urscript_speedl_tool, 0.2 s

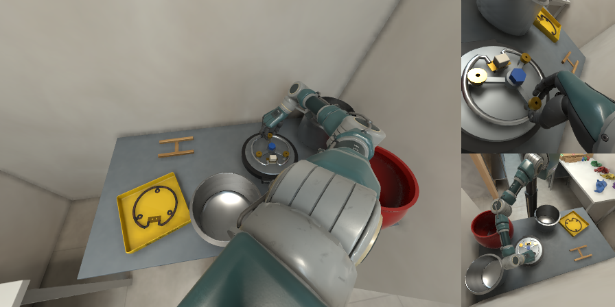R 187 629 530, 0 100 1, -91 0 -41, 31, tips 15 24 125, 24 70 126, 6 70 125, -10 40 66, -21 39 59. Base. Head -48 56. Camera 733, 0 83 56, 100 0 0

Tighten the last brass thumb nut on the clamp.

speedl(in_tool([-0.002, -0.001, -0.001, 0.00, 0.00, -1.45]), a=5)
rq_move(196)
set_thumb([-0.003, 0.015, -0.002])
set_index([0.000, -0.016, 0.000])
set_middle([0.000, -0.013, 0.000])
set_ring([0.000, 0.000, 0.000])
set_little([0.000, 0.000, 0.000])
set_base([0.000, 0.000, 0.00])
set_head([0.00, 0.00])
